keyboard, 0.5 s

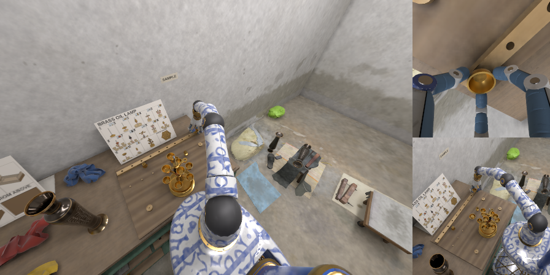R -81 777 763, -13 99 11, -76 -17 63, 38, tips 0 -27 146, 24 13 146, -23 14 146. Base. Camera 825, 0 75 66, 100 0 0

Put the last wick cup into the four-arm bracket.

> x19 thumb 0 9 -4 index -11 -6 -5 middle 11 -7 -5
